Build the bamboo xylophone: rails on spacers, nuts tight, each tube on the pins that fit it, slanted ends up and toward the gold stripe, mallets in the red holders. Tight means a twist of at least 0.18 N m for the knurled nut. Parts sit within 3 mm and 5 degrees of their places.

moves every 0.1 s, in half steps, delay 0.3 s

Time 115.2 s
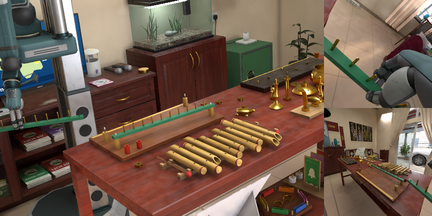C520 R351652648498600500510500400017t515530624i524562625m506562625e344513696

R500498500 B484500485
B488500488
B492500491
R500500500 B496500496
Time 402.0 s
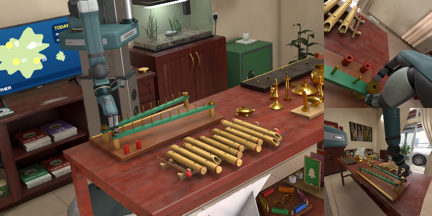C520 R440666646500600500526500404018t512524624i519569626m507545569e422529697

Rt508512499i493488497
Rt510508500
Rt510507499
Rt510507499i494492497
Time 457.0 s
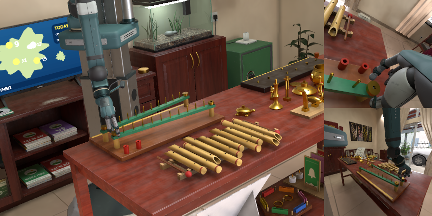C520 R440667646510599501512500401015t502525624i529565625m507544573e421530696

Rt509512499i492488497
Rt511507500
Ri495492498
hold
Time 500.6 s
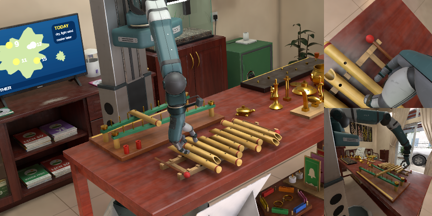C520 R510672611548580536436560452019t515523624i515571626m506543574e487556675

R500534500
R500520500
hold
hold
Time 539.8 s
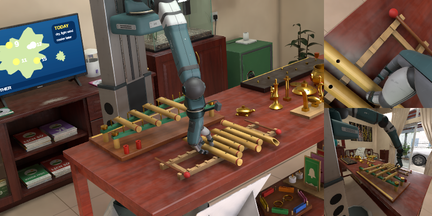C520 R526680623548580536436560452008t515530624i515562625m507544568e497556677

R500476500
R500452500
R500428504m500501498
R503408516
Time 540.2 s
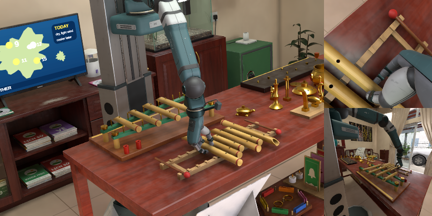C520 R526679622548580536436560452008t515531624i515563625m507544565e497555677

R508402533500500500500
R515416561
R517440589
R518468607502498500500
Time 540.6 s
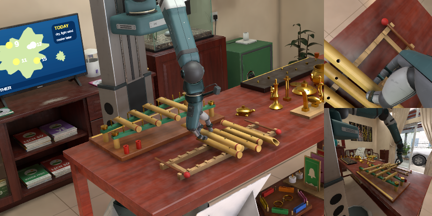C520 R526664625548580536436560452008t515531624i515563625m507545563e498541678

R516486615
R509498617
R503500616500498500500
R497500616
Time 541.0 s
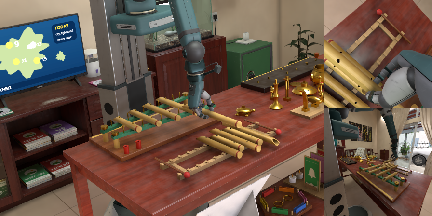C520 R530653646548580536437560451008t515531624i515563625m507545563e502518686

R493500616
R487500615
R482500615
R476500615
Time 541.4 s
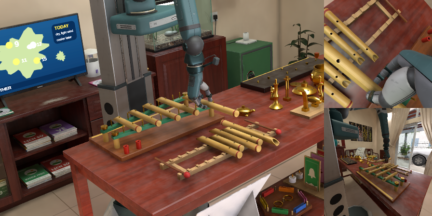C520 R530653667548580536437560451008t515531624i515563625m507545563e506511691

R470500612
R464500610
R460500606
R461500592
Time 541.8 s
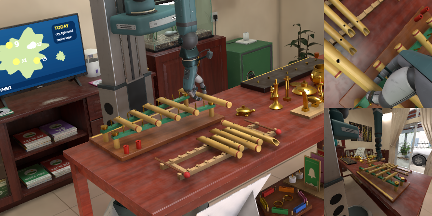C520 R525653694548580536437560451008t515531624i515563625m507545563e512506697

R464502576502502500500
R475510549
R489518523
R496514506
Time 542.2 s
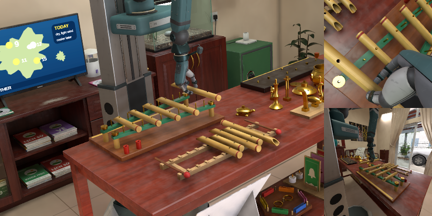C520 R517653711548580536437560451008t515531624i515563625m507545563e515506700

hold
hold
R500500500
hold
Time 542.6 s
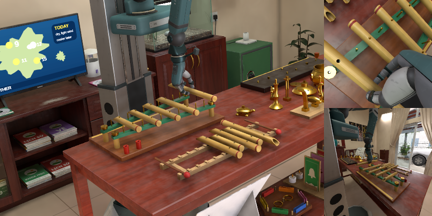C520 R515656716548580536436560452008t515531624i515563625m507545563e518510699

R500504500
R500506500502500502500
R500510500
R500512500
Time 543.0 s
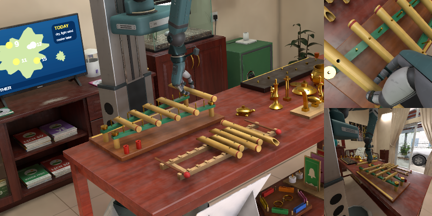C520 R515656716548580536436560452008t515531624i515563625m507545563e518511699

R500512500
R500512500
R500520500
R500526500
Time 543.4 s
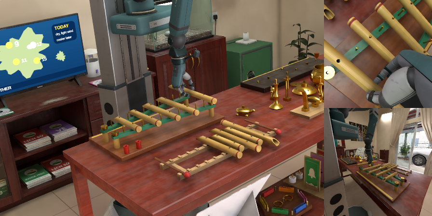C520 R515658716548580537436560452008t515531624i515563625m507545563e519512698

R500530500
R500532500
R502528502
R504520502
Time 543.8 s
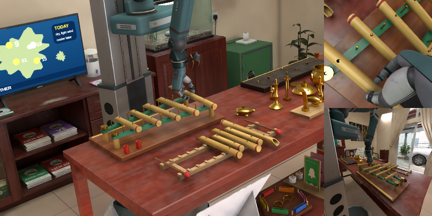C520 R515662716548580537436560452010t516526625i516559624m507545563e520517696

Ri501494497
hold
R496500498i501495498
R496490496
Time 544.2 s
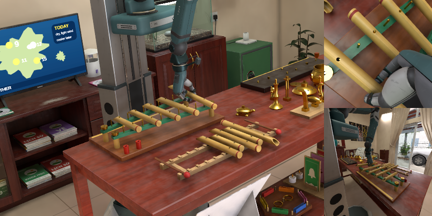C520 R515666717548580537436560452009t515525625i517553622m507545562e521521696

R492478496
R490466495t502521494i501493497
R494456496t502511497i502484494
R496454500498500500500
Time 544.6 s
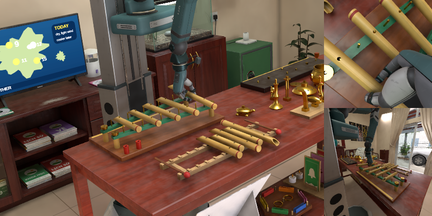C520 R515664716548580537436560452002t515534623i516559624m507545563e521519696

R496462500t503508497i503483494
R494470498
R494480498500502500500t502508498
hold
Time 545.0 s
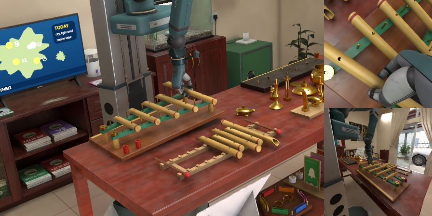C520 R514657716548580536436560452001t516537623i515562625m507545563e518512698

R498494500
Rt501507498
R500498500
R502500502i503482493
R504502504
